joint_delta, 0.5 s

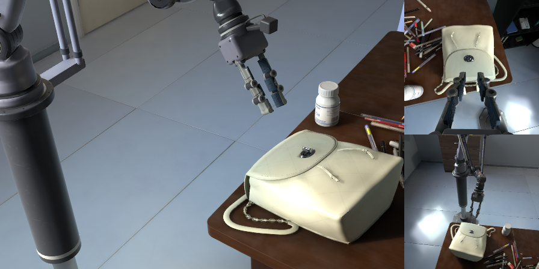R joints -24 27 130 -25 64 -133, 557 153 181, 56 -16 -81, -28 -96 0, 26. Camera 976 -699 750, -47 68 -56, 85 53 -7

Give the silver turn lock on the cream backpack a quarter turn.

R522583530510477461500
